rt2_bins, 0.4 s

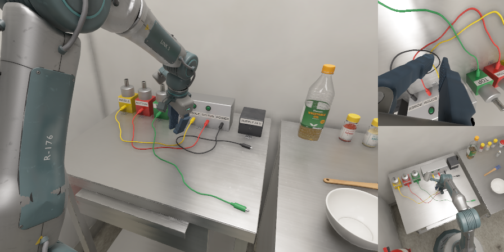R 556 -180 77, 25 12 -96, 75 60 27, 17. Base. Camera -136 -248 481, 86 2 -50, 2 -100 0

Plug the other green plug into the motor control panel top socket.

0 52 83 127 135 118 44 207 128 128 128
